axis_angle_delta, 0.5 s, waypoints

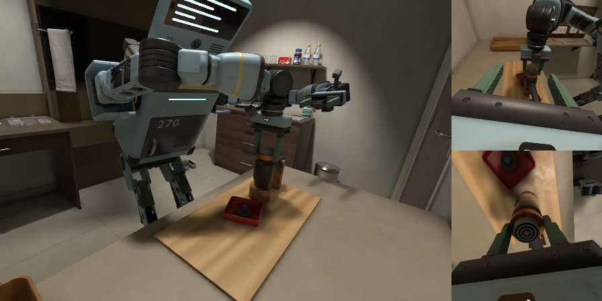R 534 43 164, 1 1 -100, -100 -8 -1, 59. L 566 244 315, 0 -98 -19, -99 3 -16, 84. Base. Camera 890 -497 375, -66 68 -32, 69 72 9

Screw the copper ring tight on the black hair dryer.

right position: 0.0 0.0 0.0; rotation: 0.02 0.01 -1.00 59.3; gripper: 4.9
left position: 0.0 0.0 0.0
base: 0.0 0.0 0.0
